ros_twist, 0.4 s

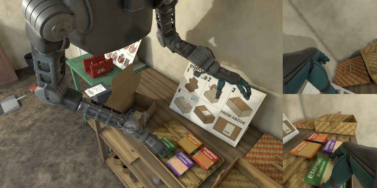R 269 21 25, 8 54 -84, 99 -15 0, 59, tips 16 -5 124, 15 95 127, 7 44 74, -10 40 66. L 432 252 302, 36 10 -93, -90 -24 -37, 96, tips 15 12 123, 21 -106 124, 4 -106 125, -13 -107 122. Base. Camera 562 -467 832, -52 57 -64, 74 67 0

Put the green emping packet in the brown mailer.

right_twist: {linear: {x: -0.003, y: 0.002, z: 0.043}, angular: {x: 0.01, y: -0.01, z: 0.01}}
right_gripper: {position: 0.040}
right_thumb: {thumb_x: 0.001, thumb_y: 0.037, thumb_z: 0.005}
right_index: {index_x: 0.001, index_y: -0.040, index_z: 0.007}
right_middle: {middle_x: 0.000, middle_y: 0.001, middle_z: -0.007}
right_ring: {ring_x: 0.000, ring_y: 0.000, ring_z: -0.007}
left_twist: {linear: {x: 0.000, y: 0.000, z: 0.000}, angular: {x: 0.00, y: 0.00, z: 0.00}}
left_gripper: {position: 0.096}
left_thumb: {thumb_x: 0.000, thumb_y: 0.000, thumb_z: 0.000}
left_index: {index_x: 0.000, index_y: 0.000, index_z: 0.000}
left_middle: {middle_x: 0.000, middle_y: 0.000, middle_z: 0.000}
left_ring: {ring_x: 0.000, ring_y: 0.000, ring_z: 0.000}
cmd_vel: {linear: {x: 0.000, y: 0.000}, angular: {z: 0.000}}
